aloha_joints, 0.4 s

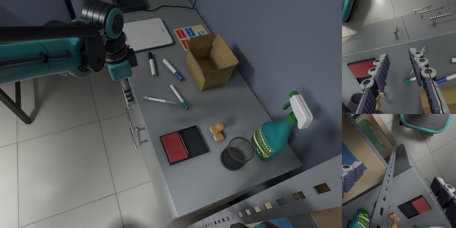R joints 5 0 131 0 90 -5, 379 -205 222, 0 0 -100, 0 100 0, 116. L joints 0 45 122 4 86 -45, 677 157 163, 7 -7 -99, 71 70 0, 39. Torso joints 245. Camera 354 -93 697, 50 16 -85, 41 -91 7
[-0.004, 0.782, 2.128, 0.074, 1.500, -0.789, 0.33, 0.079, 0.004, 2.294, 0.000, 1.569, -0.079, 1.00, 0.245]

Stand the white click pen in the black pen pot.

[0.008, 1.101, 2.048, 0.132, 1.504, -1.136, 0.33, 0.078, 0.004, 2.294, 0.000, 1.570, -0.078, 1.00, 0.245]
